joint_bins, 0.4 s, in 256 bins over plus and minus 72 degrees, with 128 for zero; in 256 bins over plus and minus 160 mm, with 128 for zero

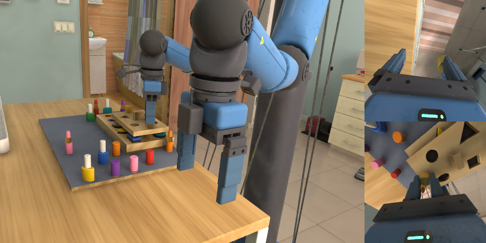R joints -27 -3 110 -1 -108 -130, 364 -82 111, 0 -1 -100, -39 -92 0, 27. L joints 23 21 91 1 -113 -23, 505 385 185, 0 0 -100, 0 100 0, 94. Torso joints 793. Base. Camera 761 705 409, -52 -79 -32, -85 53 7

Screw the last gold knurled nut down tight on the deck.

128 129 127 128 127 214 59 128 128 128 128 128 128 255 128 128 128 128
